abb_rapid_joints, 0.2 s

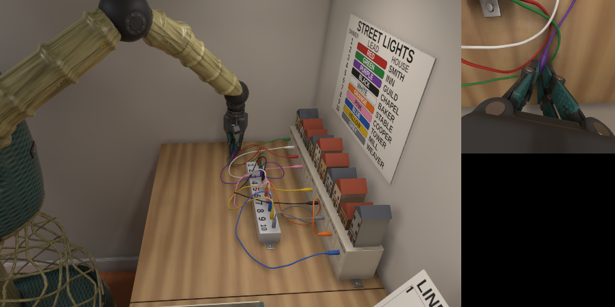R joints 124 -11 19 78 -11 -45 -29, 847 71 30, 2 3 -100, -83 56 0, 9. Torso joints 558. Base. Camera 483 -939 718, 27 79 -55, 95 -32 1
MoveAbsJ [124.2,-11.2,18.8,77.7,-11.3,-45.4,-28.6], vmax, fine, tool0;
g_MoveTo 9.4;
Set_torso [558.0];
Set_base [0.0,0.0,0.0];

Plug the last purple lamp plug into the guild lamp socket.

MoveAbsJ [126.0,-10.6,21.0,81.0,-13.4,-44.6,-33.4], vmax, fine, tool0;
g_MoveTo 0.0;
